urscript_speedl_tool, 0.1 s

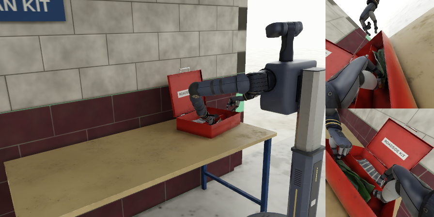R 510 556 2003, -41 91 9, -86 -42 29, 13, tips 15 27 125, 15 67 125, 6 43 74, -10 41 66, -21 39 59. L 336 645 1852, 12 96 26, -56 28 -78, 0, tips 15 -38 125, 17 -53 126, 7 -45 63, -10 -43 56, -22 -42 51. Base. Camera 697, -1 25 97, 100 4 0

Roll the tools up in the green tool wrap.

speedl(in_tool([-0.016, 0.061, 0.068, 0.13, -0.13, -0.49]), a=5) # right
rq_move(221) # right
set_thumb([0.000, 0.000, 0.000]) # right
set_index([0.000, 0.000, 0.000]) # right
set_middle([0.000, 0.000, 0.000]) # right
set_ring([0.000, 0.000, 0.000]) # right
set_little([0.000, 0.000, 0.000]) # right
speedl(in_tool([0.000, 0.000, 0.000, 0.00, 0.00, 0.00]), a=5) # left
rq_move(255) # left
set_thumb([0.000, 0.000, 0.000]) # left
set_index([0.000, 0.000, 0.000]) # left
set_middle([0.000, 0.000, 0.000]) # left
set_ring([0.000, 0.000, 0.000]) # left
set_little([0.000, 0.000, 0.000]) # left
set_base([0.000, 0.000, 0.00])
